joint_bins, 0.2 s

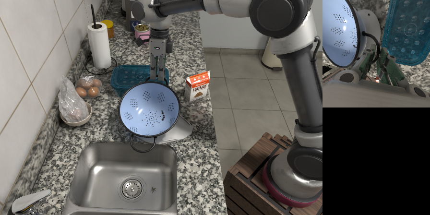R joints 77 27 85 11 73 -28, 365 -638 151, 15 12 -98, -78 -60 -20, 15. Camera 861 -99 732, -48 -50 -72, -73 68 2

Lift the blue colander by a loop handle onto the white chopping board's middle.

126 129 140 110 106 136 1
